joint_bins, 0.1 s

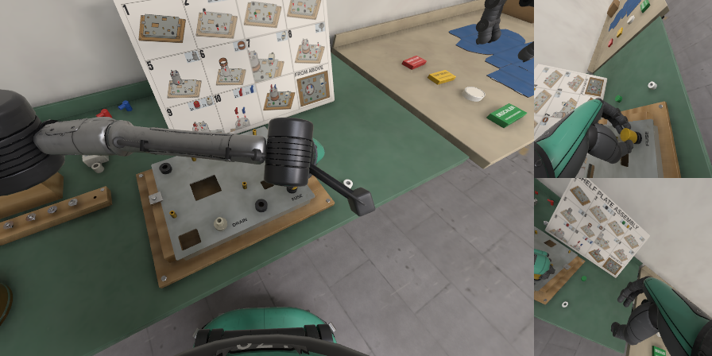R joints 71 81 -27 116 93 -90 14, 436 -325 339, -1 -3 -100, 94 34 -2, 36, tips 15 21 125, 24 72 125, 7 72 125, -10 40 66, -21 39 59. L joints 85 20 -91 120 38 -84 62, 404 -74 90, 13 17 -98, -81 58 -1, 16, tips 15 -29 124, 24 -59 126, 6 -60 125, -10 -43 56, -22 -42 51. Torso joints 231. Base. Head -2 47. Camera 138 -3 470, 57 -2 -82, -4 -100 0

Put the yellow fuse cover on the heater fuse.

128 128 128 128 128 128 128 95 128 128 128 128 128 128 128 128 128 128 128 128 128 128 128 126 132 130 128 131 133 127 2 128 128 128 128 128 128 128 128 128 128 128 128 128 128 128 128 128 128 128 128 128
